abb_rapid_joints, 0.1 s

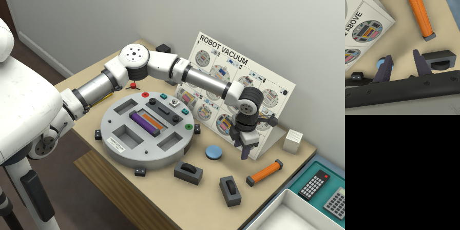R joints 7 103 103 74 74 81 -42, 692 -419 892, 0 0 -100, -59 -81 0, 46. Torso joints 604. Base. Camera -98 -742 1906, 55 42 -72, 61 -79 0
MoveAbsJ [6.7,103.2,103.0,74.4,73.8,81.3,-42.4], vmax, fine, tool0;
g_MoveTo 45.6;
Set_torso [604.0];
Set_base [0.0,0.0,0.0];

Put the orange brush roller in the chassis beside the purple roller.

MoveAbsJ [16.2,100.8,104.5,60.3,73.7,82.4,-47.2], vmax, fine, tool0;
Set_base [-0.2,0.1,0.0];
